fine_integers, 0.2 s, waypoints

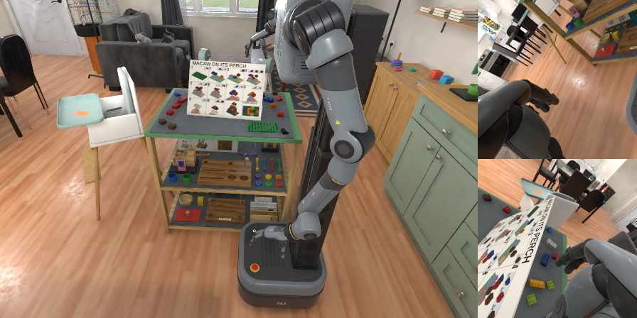R 173 -619 1109, 0 0 -100, 95 -32 0, 91, tips 17 -7 124, 28 100 125, 6 101 125, -13 40 67. L 112 262 616, 20 14 -97, -85 52 -9, 96, tips 17 13 122, 29 -106 123, 6 -107 125, -18 -107 121. Base. Camera 226 925 1520, 2 -81 -59, -100 -3 2
17340,-61894,110929,-25499,-18318,27,9132,1696,-739,12359,2847,10014,12485,560,10071,12486,-1307,3995,6701,11204,26155,61582,-14267,25234,411,9600,1688,1269,12194,2907,-10604,12347,560,-10697,12457,-1799,-10699,12101,0,0,0

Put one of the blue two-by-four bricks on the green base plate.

11766,-65755,101827,-26523,-16891,92,9150,1705,-754,12361,2818,9984,12500,560,10092,12485,-1309,3995,6712,11231,26111,61567,-14197,25239,367,9600,1684,1264,12196,2906,-10598,12349,560,-10690,12459,-1799,-10703,12099,2,-1,-1
